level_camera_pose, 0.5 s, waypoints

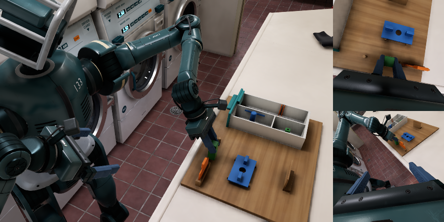R -147 517 462, 55 59 59, 64 16 -75, 110. L 157 713 658, 47 86 -22, -43 0 -90, 23. Base. Camera 1823, 1 65 76, 100 -1 0
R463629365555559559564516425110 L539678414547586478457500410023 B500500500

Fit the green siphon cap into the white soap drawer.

L543665415547586478457500410000
